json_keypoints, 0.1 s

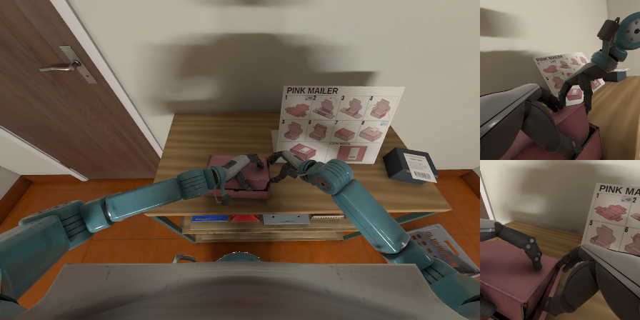R 437 -114 841, 2 55 -83, 100 -7 -3, 67, tips 15 7 124, 23 88 125, 4 89 125. L 404 -52 861, 1 -62 -79, -85 41 -33, 68, tips 16 -4 124, 21 -84 125, 5 -89 125. Base. Head 0 56. Camera 135 0 1358, 56 0 -83, 0 -100 0
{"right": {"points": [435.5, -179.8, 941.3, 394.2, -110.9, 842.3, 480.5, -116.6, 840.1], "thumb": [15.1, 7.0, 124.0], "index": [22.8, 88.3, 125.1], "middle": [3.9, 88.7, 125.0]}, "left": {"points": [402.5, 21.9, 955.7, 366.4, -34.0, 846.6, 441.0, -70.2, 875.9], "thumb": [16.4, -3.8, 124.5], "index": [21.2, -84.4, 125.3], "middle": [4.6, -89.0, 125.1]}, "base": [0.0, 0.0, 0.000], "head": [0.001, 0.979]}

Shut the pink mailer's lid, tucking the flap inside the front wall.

{"right": {"points": [436.5, -178.2, 933.6, 391.8, -109.9, 835.2, 479.6, -115.6, 830.9], "thumb": [15.4, 5.7, 124.0], "index": [20.9, 88.5, 125.3], "middle": [3.9, 88.4, 125.0]}, "left": {"points": [405.5, 21.9, 950.2, 375.4, -36.3, 843.1, 438.3, -66.6, 867.4], "thumb": [15.4, -7.4, 124.5], "index": [21.2, -85.2, 125.3], "middle": [4.3, -86.7, 125.2]}, "base": [0.0, -0.1, 0.000], "head": [0.002, 0.977]}
